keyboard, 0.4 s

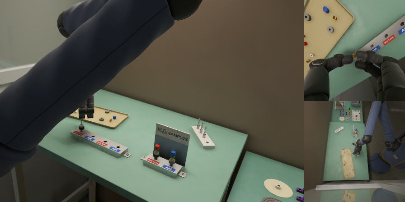R -219 422 848, 0 100 1, 29 1 -96, 4, tips 0 -14 158, 15 12 160, -15 12 160. Base. Camera 501, 3 37 93, 100 -9 0

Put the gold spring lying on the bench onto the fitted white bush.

> a18 r3 s14 e35 x2
